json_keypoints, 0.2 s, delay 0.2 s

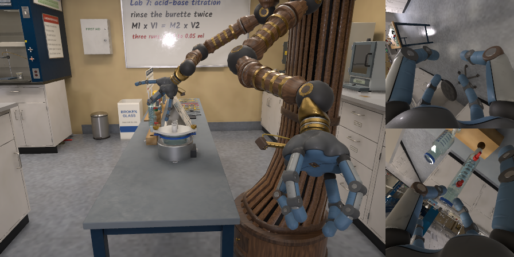R 770 -64 241, 70 -29 -66, 38 92 0, 26, tips 0 -23 178, 126 0 172, 0 23 178, -126 0 172. L 440 1034 218, 30 68 -67, 54 -70 -46, 70, tips 0 45 179, 45 0 179, 0 -45 179, -45 0 179. Base. Camera 707 1437 522, -11 -95 -28, -99 11 -1
{"right": {"points": [686.6, -30.0, 320.0, 761.5, -85.5, 241.1, 778.9, -43.1, 241.2], "thumb": [0.0, -22.7, 178.5], "index": [126.2, 0.2, 172.1], "middle": [0.4, 22.7, 178.4], "ring": [-125.9, -0.1, 172.3]}, "left": {"points": [403.2, 952.3, 298.8, 463.9, 1002.1, 197.5, 415.1, 1065.3, 239.4], "thumb": [0.0, 44.7, 178.8], "index": [44.6, -0.1, 178.7], "middle": [-0.1, -44.9, 179.0], "ring": [-44.6, -0.2, 179.0]}, "base": [0.0, 0.0, 0.000]}

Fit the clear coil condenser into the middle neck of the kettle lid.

{"right": {"points": [659.5, 12.0, 395.2, 737.1, -36.9, 316.3, 748.9, -8.2, 316.3], "thumb": [0.0, -11.7, 173.0], "index": [118.7, 0.2, 175.5], "middle": [0.2, 6.0, 169.4], "ring": [-117.4, -0.1, 176.2]}, "left": {"points": [403.1, 952.5, 298.6, 463.8, 1002.3, 197.2, 415.1, 1065.5, 239.2], "thumb": [0.0, 44.8, 178.8], "index": [45.2, -0.1, 178.7], "middle": [-0.1, -45.0, 178.9], "ring": [-44.7, -0.2, 178.9]}, "base": [-0.1, 0.0, 0.000]}
